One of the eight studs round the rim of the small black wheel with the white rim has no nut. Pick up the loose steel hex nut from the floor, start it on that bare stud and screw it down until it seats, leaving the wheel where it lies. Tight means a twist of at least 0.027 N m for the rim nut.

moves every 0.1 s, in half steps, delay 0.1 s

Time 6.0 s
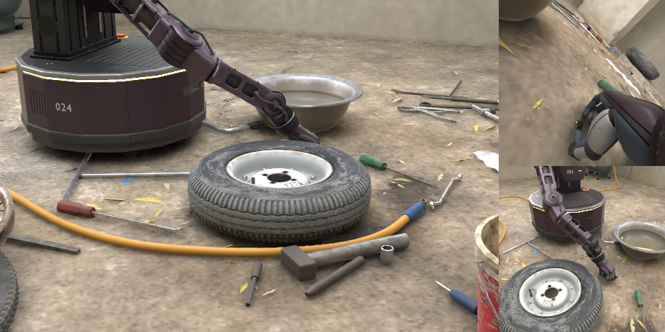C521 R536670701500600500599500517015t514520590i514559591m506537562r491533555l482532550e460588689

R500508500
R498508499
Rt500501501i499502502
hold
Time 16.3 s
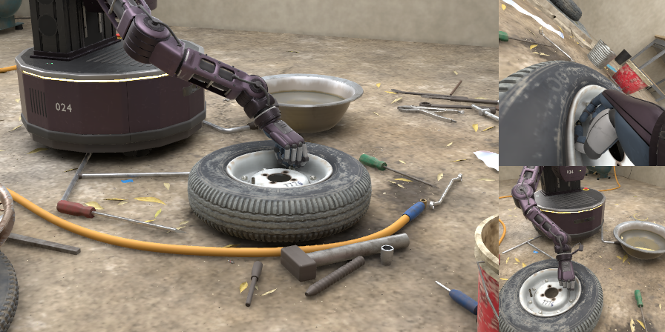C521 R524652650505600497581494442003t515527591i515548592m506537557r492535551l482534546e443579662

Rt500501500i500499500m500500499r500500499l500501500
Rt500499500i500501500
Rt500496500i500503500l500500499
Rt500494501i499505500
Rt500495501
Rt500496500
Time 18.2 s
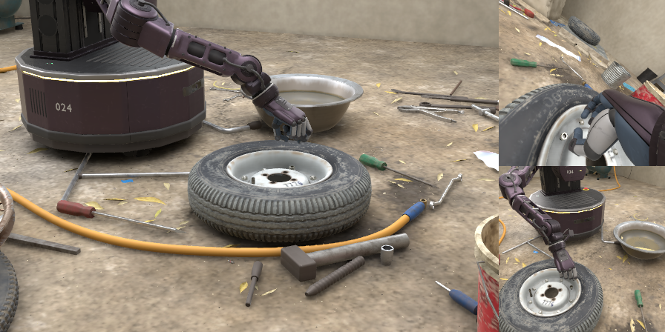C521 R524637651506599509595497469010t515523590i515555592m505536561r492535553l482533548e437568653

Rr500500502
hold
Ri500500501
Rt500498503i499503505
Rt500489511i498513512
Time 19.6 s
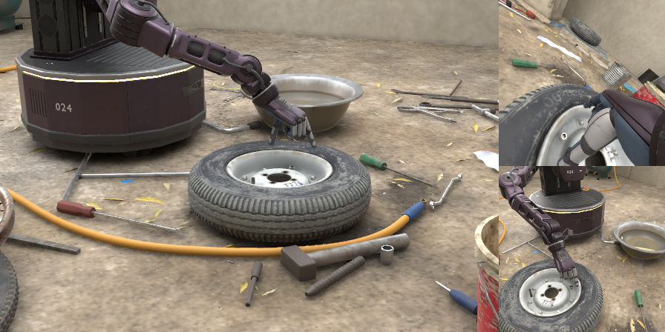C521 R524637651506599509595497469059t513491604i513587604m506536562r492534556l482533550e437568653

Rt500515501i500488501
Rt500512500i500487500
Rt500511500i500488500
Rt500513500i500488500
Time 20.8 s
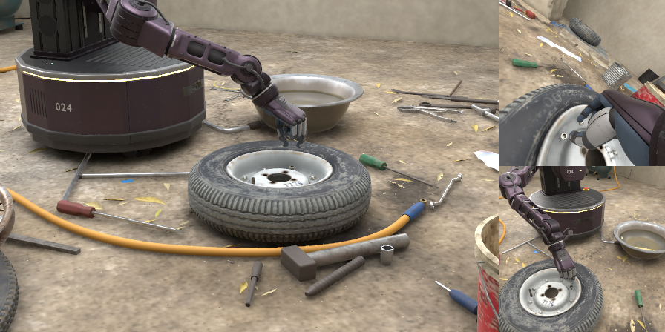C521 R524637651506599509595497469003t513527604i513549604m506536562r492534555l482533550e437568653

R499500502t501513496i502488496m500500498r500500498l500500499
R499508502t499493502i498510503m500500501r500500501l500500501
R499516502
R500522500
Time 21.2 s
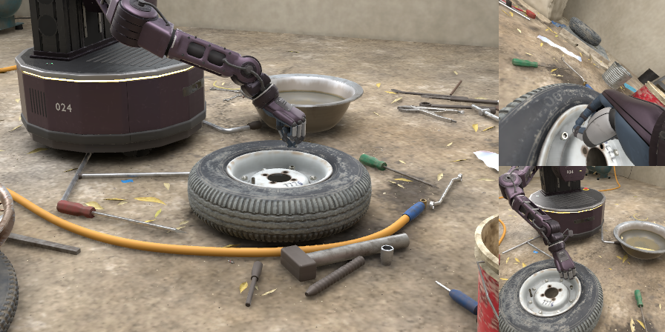C521 R524638651506599509595497469002t513529603i513550604m505536562r492533555l482533550e438569654

R500524500t500496501
R500524500
R500520500
R498512499
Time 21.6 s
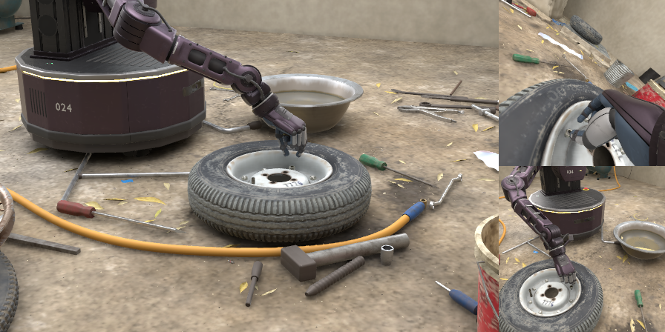C521 R524643651506599509595497469007t513525604i513553605m505536562r492534556l482533550e439571656

hold
hold
hold
R499510502
R499522502
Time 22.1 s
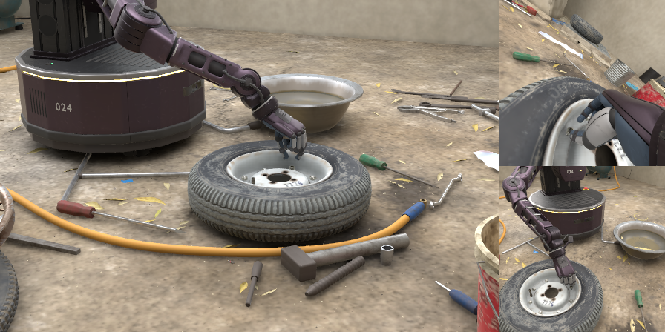C521 R524645651506599509595497469007t513525604i513553605m505536562r492534556l482533550e439572656

R499526502
R500522500
R500518500
R498512499
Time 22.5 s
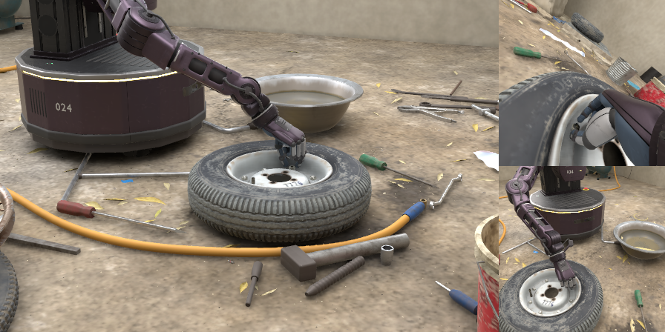C521 R524650651506599509595497469007t513525604i513553605m505536562r492534556l482533550e441575658

R495504496
R491500497
R489500496
R489500496
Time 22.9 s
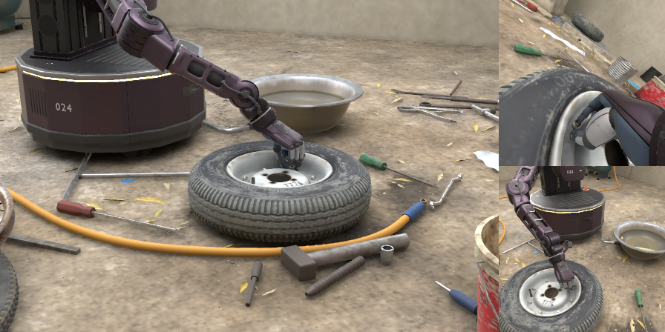C521 R523651650506599509595497469008t513525604i512555605m505536562r492534556l482533550e440575658

R488498498i500498500
R486498497e491492490
R492500493
R502500490i501495499
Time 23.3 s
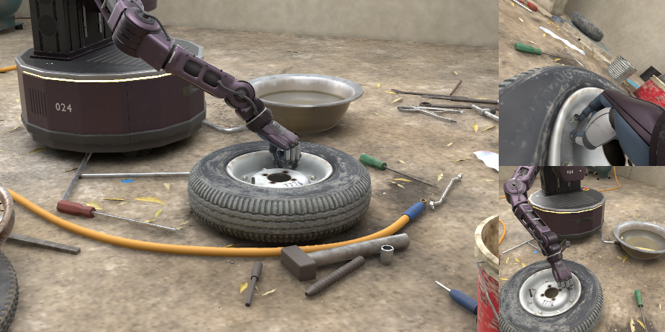C521 R521651649506599509595497469008t513525604i512556606m505536562r492534556l482533550e438574656

R517498487i501496499
R528496487i500499500
R527496495i500501500
R518498502
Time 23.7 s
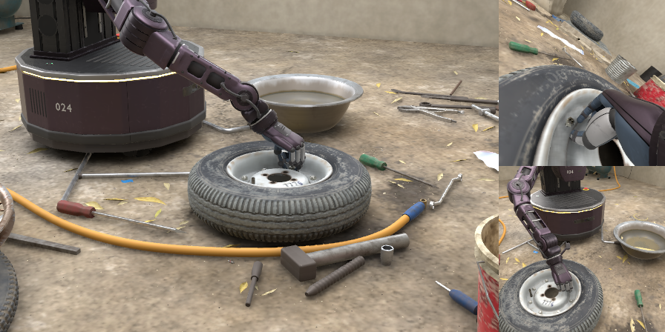C521 R525651647506599509595497469007t513525604i513553605m505536562r492534556l482533550e443574659

R505498508
R496498511
R496498518
R499498519
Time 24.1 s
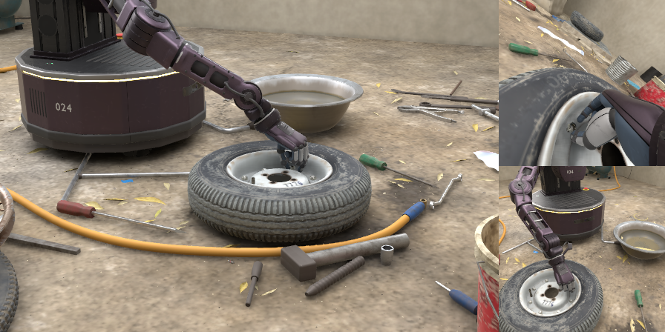C521 R525651649506599509595497469008t512525604i513553605m505536562r492534556l482533550e443574659

R506498517
R508498514
R494500515t502502500
R481498512t502503500
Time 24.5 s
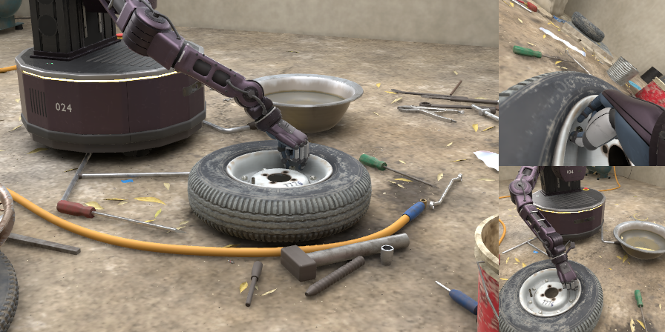C521 R526651652506599509595497469009t513524605i513554605m505536562r492534556l482533550e443575659

R482498502t501502500
R491498490t499500500
R493500485
R489500483i499499500
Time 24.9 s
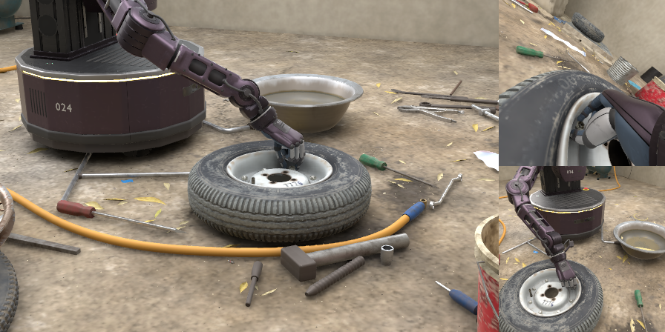C521 R523651651507599509595496469008t513525604i513555605m505536562r492534556l482533550e440574658

R485500490
R483498494
R492498493i500495499
R503500491e510492502
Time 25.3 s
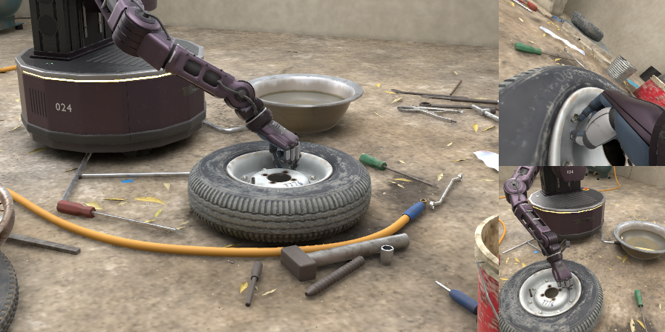C521 R520651649506599509595497469008t512525605i512556606m505536562r492534556l482533550e438574656

R517500487i500495499
R528498487i500498500
R528496493i500501500
R518496502
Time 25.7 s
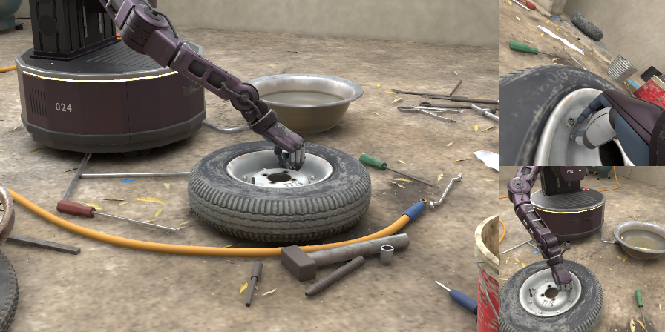C521 R525651647506599509595497469007t512525605i513552605m505536562r492534556l482533550e444573659

R505498508
R495498513
R494498517t501500500
R499498519
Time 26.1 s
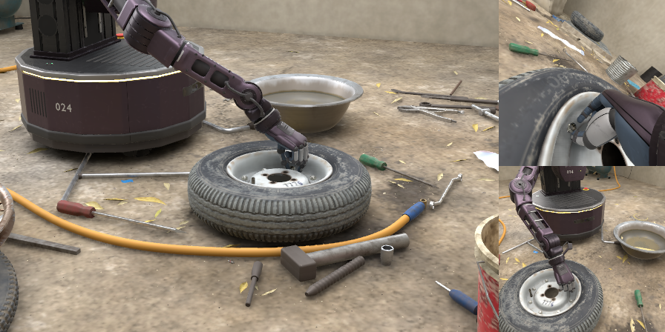C521 R525651649506599509595497469008t511525604i513553605m505536562r492534556l482533550e443573659

R506498517
R509500516t503501500
R494500515
R479498511t502503499
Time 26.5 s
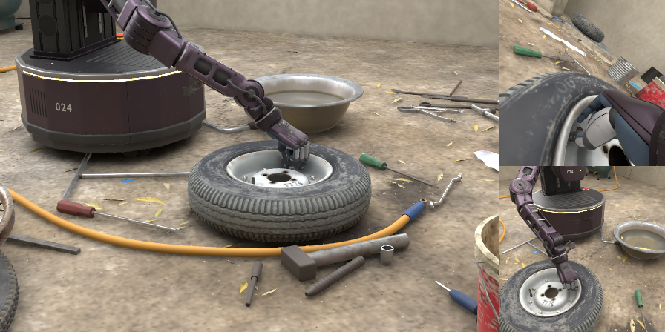C521 R526651652506599509595497469009t513524605i513554605m505536562r492534556l482533550e443574659

R482498502
R493498489t500501500
R493500485t499500500
R489498483t499499500
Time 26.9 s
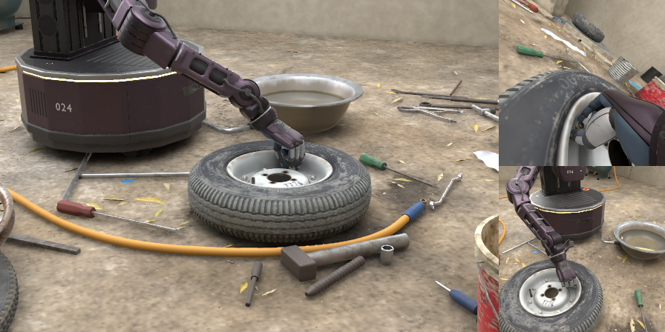C521 R523651651506599509595497469008t513526604i513555605m505536562r492534556l482533550e441573658

R485498488
R483498494
R490500492i500496499
R502500490i500495499e510492502
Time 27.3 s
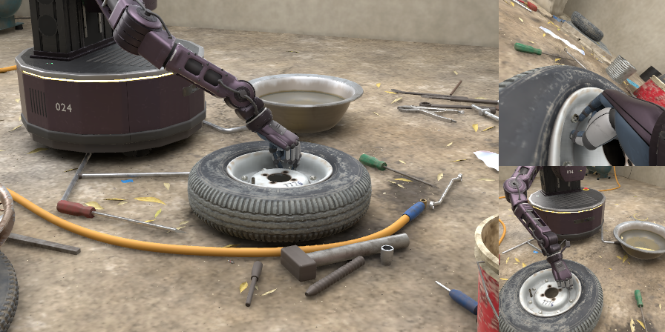C521 R520651649506599509595497469009t513525604i512556605m505536562r492534556l482533550e439573656

R519498488i500496500
R530496488i500499500
R528498493i500501500
R518498502
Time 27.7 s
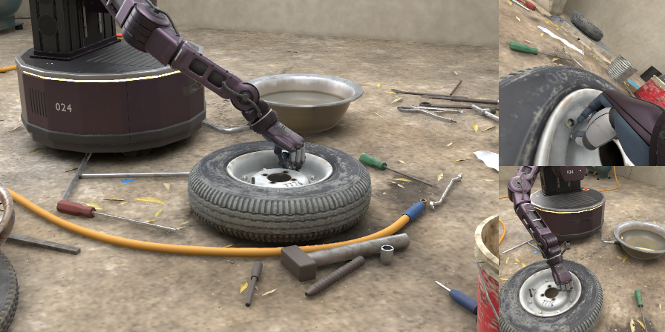C521 R525651647506599509595497469007t513525604i513552605m505536562r492534556l482533550e444572659

R505498510
R495498513
R494498515
R498498516t502501501
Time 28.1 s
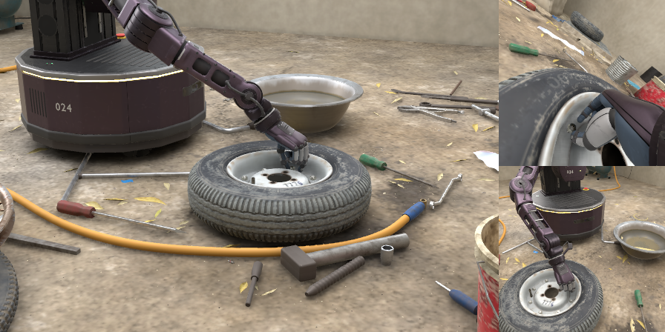C521 R525651649506599509595497469008t511524604i513553605m505536562r492534556l482533550e444572659

R506498517
R507500515
R494500515
R480498514t502504499
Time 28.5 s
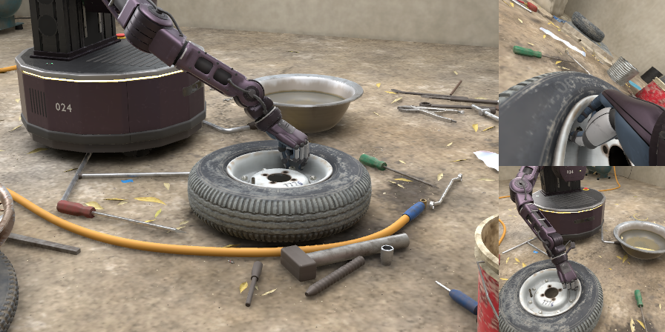C521 R525651652506599509595497469009t513524605i513554605m505536562r492534556l482533550e444573659

R481498510t501502499
Rt500500499
hold
hold
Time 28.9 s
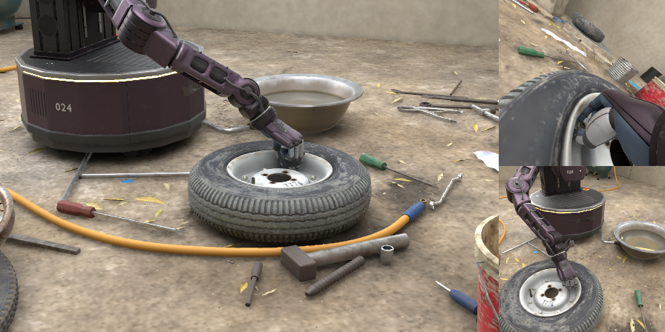C521 R523651653506599509595497469007t513526604i513555605m505536562r492534556l482533550e441573657

R500500494t500498501i500498500
R500500487t501503500i501495499
R495500483t501510498i502489497m500500498r500500498l500500498
R489500483t500499500i499500500m499500500r499500500l501500500
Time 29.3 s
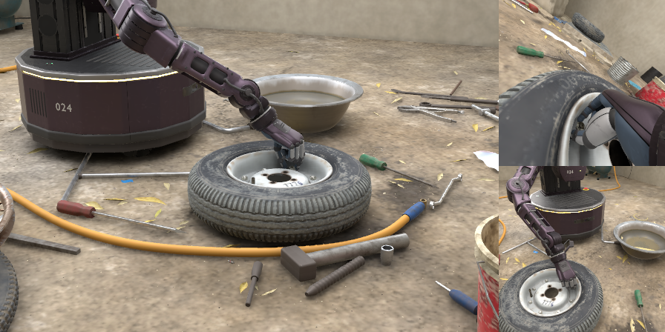C521 R524651652507599509595496469004t513529604i513553605m505536562r492534555l482533550e442573658

R484500486i499500500
R482500491t499494501m500500501r500500501l500500501
R490500492e496492494
R500500487i500495499
